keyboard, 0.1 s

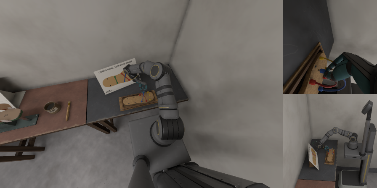R 18 669 418, 5 80 -60, 100 -6 -1, 0, tips 13 32 105, 14 46 106, 5 37 57. Base. Camera 740, 0 86 51, 100 0 0

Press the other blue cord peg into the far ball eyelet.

> d1 r1 w3 k1 q4 j1 thumb 0 2 0 index 0 -1 0
